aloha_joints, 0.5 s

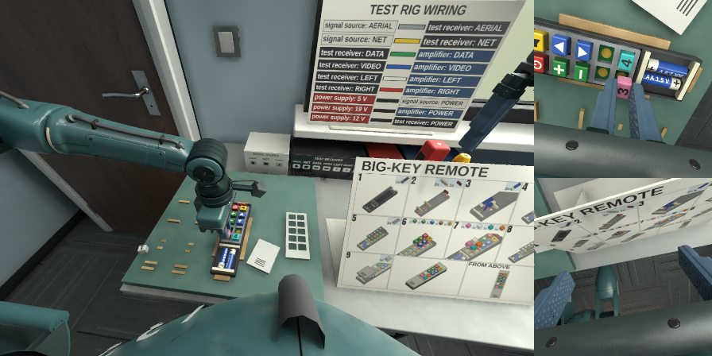R joints 126 63 -93 106 -65 113 -133, 379 -307 346, 1 1 -100, 0 -100 -1, 110. L joints 103 41 -114 124 90 -73 -9, 354 141 83, -1 1 -100, -100 0 1, 14. Torso joints 323. Base. Camera 111 10 496, 72 9 -68, 12 -99 0
[1.791, 0.713, -1.983, 2.161, 1.572, -1.267, -0.159, 0.13, 2.191, 1.103, -1.616, 1.844, -1.141, 1.964, -2.317, 1.00, 0.323, 0.000, 0.000, 0.000]

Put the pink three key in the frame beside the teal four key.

[1.777, 0.721, -1.995, 2.167, 1.530, -1.248, -0.160, 0.08, 2.191, 1.103, -1.615, 1.845, -1.141, 1.964, -2.316, 1.00, 0.323, 0.000, 0.000, 0.000]
